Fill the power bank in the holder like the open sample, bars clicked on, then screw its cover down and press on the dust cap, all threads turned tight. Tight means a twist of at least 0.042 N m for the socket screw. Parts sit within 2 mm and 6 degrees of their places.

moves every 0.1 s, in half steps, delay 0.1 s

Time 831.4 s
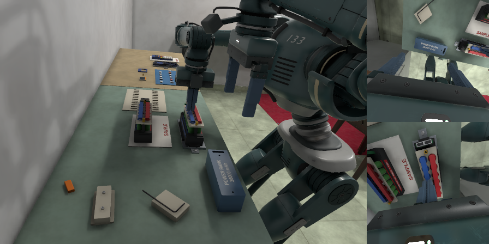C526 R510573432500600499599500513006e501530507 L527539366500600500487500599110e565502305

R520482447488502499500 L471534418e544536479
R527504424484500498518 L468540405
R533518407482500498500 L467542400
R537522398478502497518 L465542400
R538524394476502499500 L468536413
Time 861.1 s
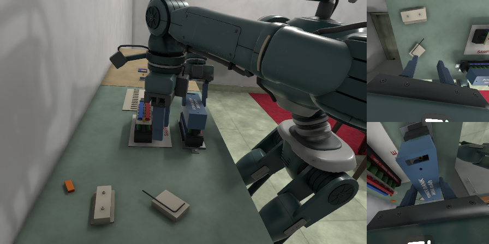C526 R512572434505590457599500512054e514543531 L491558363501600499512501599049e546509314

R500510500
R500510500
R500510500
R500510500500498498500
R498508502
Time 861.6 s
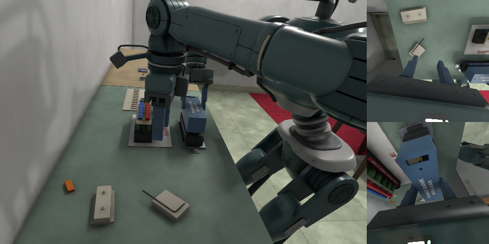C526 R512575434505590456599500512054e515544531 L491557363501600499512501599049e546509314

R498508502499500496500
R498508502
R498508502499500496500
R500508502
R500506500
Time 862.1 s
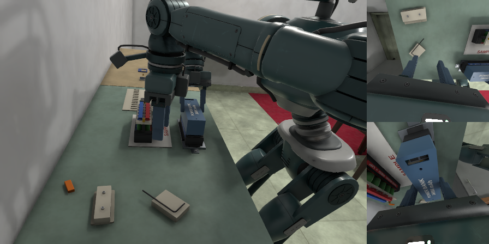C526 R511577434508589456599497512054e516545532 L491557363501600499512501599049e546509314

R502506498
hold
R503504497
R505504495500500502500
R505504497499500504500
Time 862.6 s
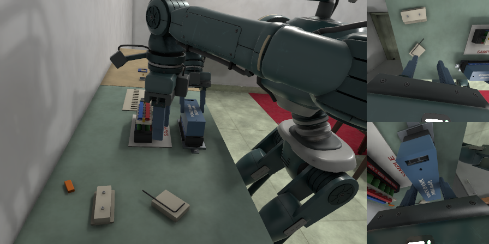C526 R511578434508590456599497512054e516546531 L491557363501600499512501599049e546509314

R502504498499500504500
R500506498501500504500
R500508500
hold
R500508502
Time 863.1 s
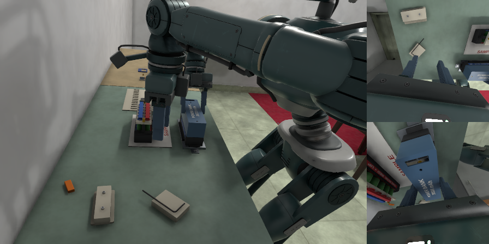C526 R512578434506590457599500512054e515546531 L491558363501600499512501599049e546509314

hold
hold
hold
hold
R500502502
R500502502504500501511
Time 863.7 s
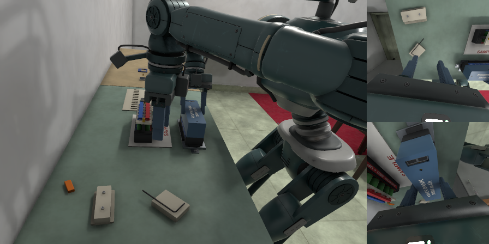C526 R512579434506589455599500512054e516546532 L491557363501600499512501599049e546509314

hold
hold
hold
hold
hold
R500486500 L495506495500494500500
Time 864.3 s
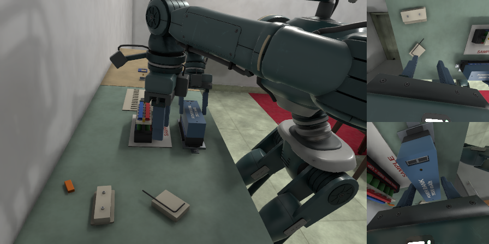C526 R512579434506590457599500512065e516546531 L491557363501600499512501599049e546509314

R500472500 L486514489500484500493
R501462506 L474528478500468500500
R500462518504500501500 L464540469500452502485
R497468549508500502500 L450554458500434502500e491514504
R499478580512500501500 L442564448502424500490
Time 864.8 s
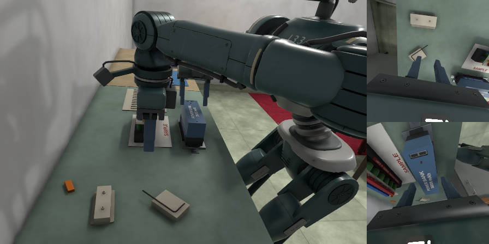C526 R512571437505591459599500512065e515542532 L484564358500600499483501598033e545511314

R497480608516500502500 L438572445500420500500
R497478622520500502500 L440574448500420502494
R496476630520500502500 L448566456500432502500
R497474633520500502500 L459552464500446502500
R497474634522500501500 L471536475500462502500
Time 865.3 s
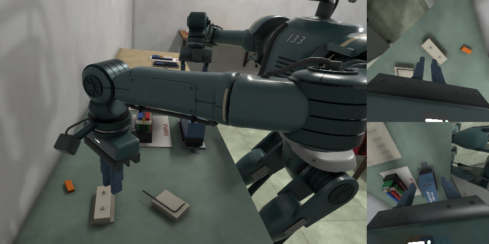C526 R511565468503596473599501512065e530533550 L469583344501600500424501564018e539518318

R495476632522500501500 L483520486500478502500
R495476634522500503500 L493510494
R495476632522500503500 L498502500500498500497
R498476620520500500500 L500500500500500500497
R498480602516500502500
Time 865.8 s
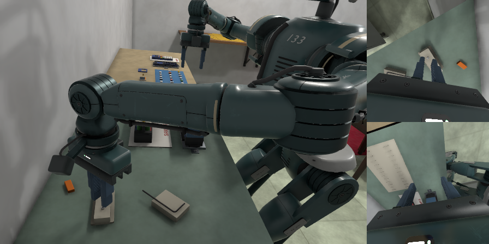C526 R510558504500600492599501512065e554524563 L466587341500600500415500552015e536521320

R496486573512500501500
R498492545508500500500
R498498520
R499500506
hold
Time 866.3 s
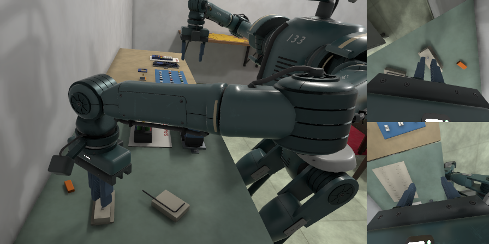C526 R509555518500600500599500512065e564521566 L466587341500600499415500552015e536521320

hold
L500512502
L500522502
L500528502
R500500500 L500526500
L502516500
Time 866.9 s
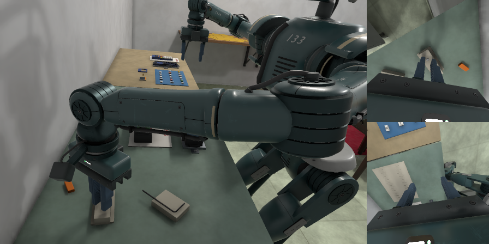C526 R509555518500600500599500512065e564521566 L466591342500600500415500552015e536523321

hold
L500500500
L500500500500500500485
hold
L500500500
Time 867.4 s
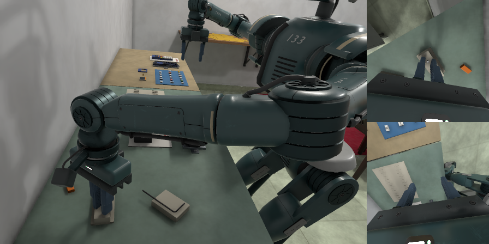C526 R509555518500600500599500512065e564521566 L466593342500600499415500552010e536524321

hold
hold
hold
L500486500
L500472502
L504464511
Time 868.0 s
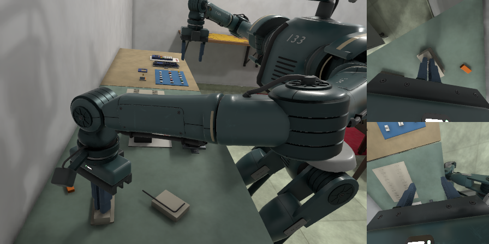C526 R509555518500600500599500512065e564521566 L466592342500600499415500553005e536523321

L510464527
L523470554e500478500
L535476582500502500500e497478503
L543478604500504500500e492480510
L546476615500504498500
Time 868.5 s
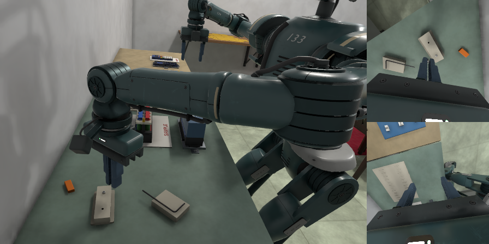C526 R509555518500600500599500512065e564520566 L471583353500600499415500553005e537518320

L550474618500504498500
L550476618
L550476618500504500500
L549476620
L548476617500504500500
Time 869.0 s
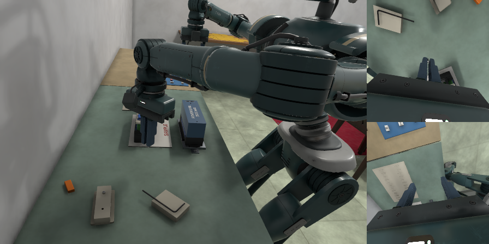C526 R509555518500600500599500512065e564521566 L484577385500600498417501556005e530514328

L549476620e462476567
L548476617502504498500e465474574
L548476617
L548476617502504500500
L548474617
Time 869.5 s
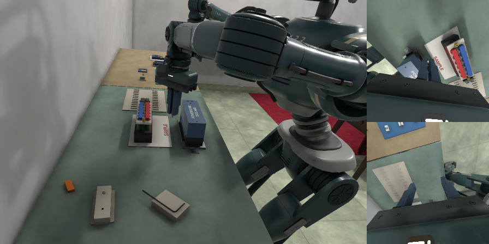C526 R509555518500600500599500512065e564521566 L496570417500600498419501559005e520508348

L547476611500502500500
L543480602500504500500
L532494577
L521508552
L509520525
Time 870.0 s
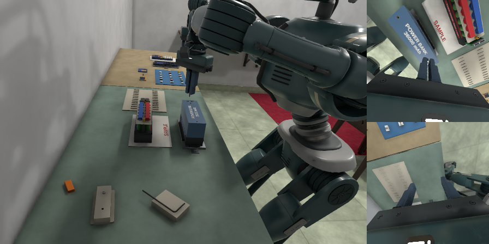C526 R509555518500600500599500512065e564521566 L508565445499600498421500561005e516505372

L503526507
L500518500
hold
hold
hold
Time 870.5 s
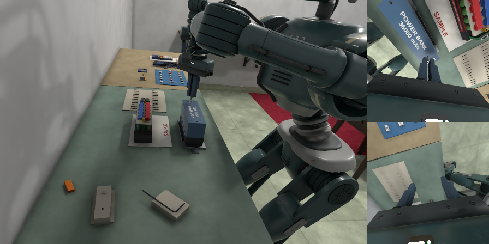C526 R509555518500600500599500512065e564521566 L509569448499600499421500561005e515507375

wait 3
L500502500
L500506500
L500510500
L500510500500500498500
L502510500
L500512500
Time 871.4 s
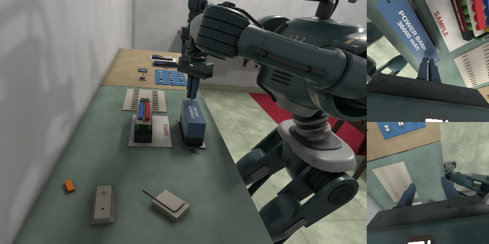C526 R509555518500600500599500512065e564521566 L509571448500600499421500561005e515508375

L500512500
L500510500
L500510500
L500510500
L500508500
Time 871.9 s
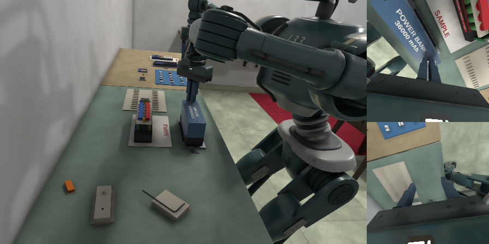C526 R509555518500600500599500512065e564521566 L509574448500600499421501561005e515509375

hold
L500500500
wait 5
L500500500500542500500
L500502500500584500500
L500502500500598500500
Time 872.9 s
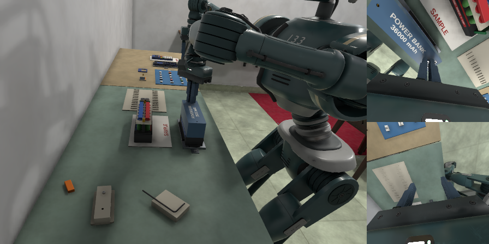C526 R509555518500600500599500512065e564521566 L509575448500600499436501577005e514510375

L500502500500598500500
L500502498500600500500
L500502498500602500500
L500502498500600500500
L500502498500600500500
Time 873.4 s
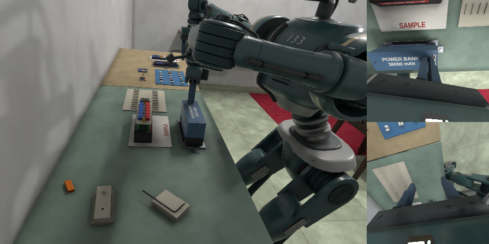C526 R509555518500600500599500512065e564521566 L509575448499600499523502597005e514513375

L498500498498600500500
L498500498498600500500
L498500500500600500500
L498500500500592500510
L498500500500558500508
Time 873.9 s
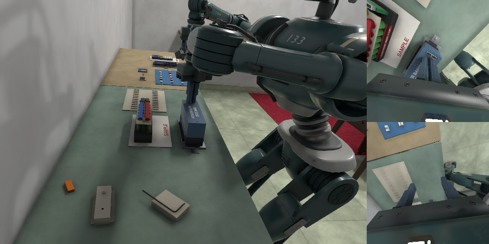C526 R509555518500600500599500512065e564521566 L509575448499600499592501539006e514516375

L500500500
hold
L500500500500492500500
L500502500500450500500
L500502502500406500500e501488504
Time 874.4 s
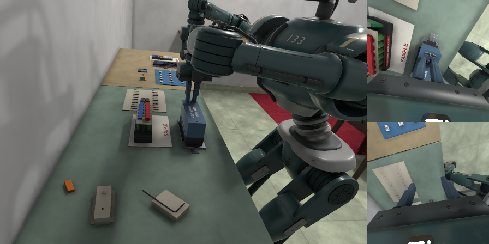C526 R509555518500600500599500512065e564521566 L509575448499600499596501530013e514516375

L500502502500386500500
L502502500500382500500
L502500500500380500500
L500498500500380500500
L500500500500382500500
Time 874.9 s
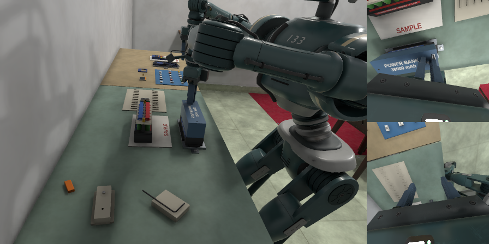C526 R509555518500600500599500512065e564521566 L509575448499600499519502598013e514514375

L500502500500380500500
L500500500500380500500
L500500500500380500500e502484498
L500500500500382500500
L500500500500380500500
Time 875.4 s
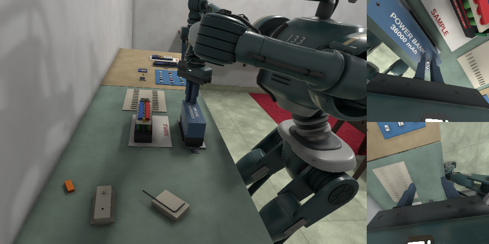C526 R509555518500600500599500512065e564521566 L509575448499600499420500560013e514511375

L500500500500380500500
L500500500500382500500
L500500502500382500500
L500500500500380500500e505476505
L500500500500380502500
